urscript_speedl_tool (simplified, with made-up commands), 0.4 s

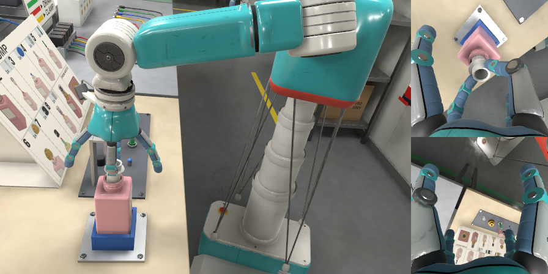R 126 232 1110, 0 100 0, -24 0 -97, 126, tips 0 -73 123, 72 0 123, 0 72 123, -72 0 123. L -106 401 477, -2 100 0, -9 0 100, 18, tips 0 18 123, 75 0 122, 0 -13 120, -75 0 122. Base. Camera 591, 8 56 83, 99 -14 0

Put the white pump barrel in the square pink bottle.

right: speedl(in_tool([0.000, 0.000, 0.000, 0.00, 0.00, 0.00]), a=5)
right: rq_move(0)
right: set_thumb([0.000, 0.000, 0.000])
right: set_index([0.000, 0.000, 0.000])
right: set_middle([0.000, 0.000, 0.000])
right: set_ring([0.000, 0.000, 0.000])
left: speedl(in_tool([-0.003, 0.000, 0.000, 0.00, 0.00, 0.00]), a=5)
left: rq_move(249)
left: set_thumb([0.000, 0.000, 0.000])
left: set_index([0.000, 0.000, 0.000])
left: set_middle([0.000, 0.000, 0.000])
left: set_ring([0.000, 0.000, 0.000])
set_base([0.000, 0.000, 0.000])
